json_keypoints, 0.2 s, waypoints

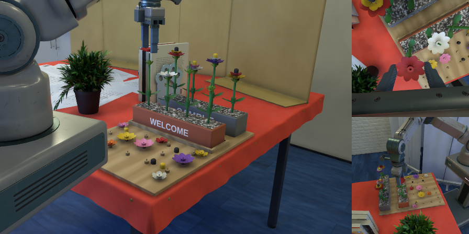R 628 27 263, -1 0 -100, -61 -79 1, 53. Base. Camera -351 -485 442, 86 37 -34, 40 -91 4
{"arm": {"points": [628.9, 27.0, 383.2, 649.9, 55.7, 262.8, 605.4, -2.5, 263.5]}, "base": [0.0, 0.0, 0.000]}

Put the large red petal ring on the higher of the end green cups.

{"arm": {"points": [628.2, 26.8, 374.4, 649.5, 54.4, 254.3, 606.3, -1.2, 254.5]}, "base": [0.7, 0.0, 0.000]}
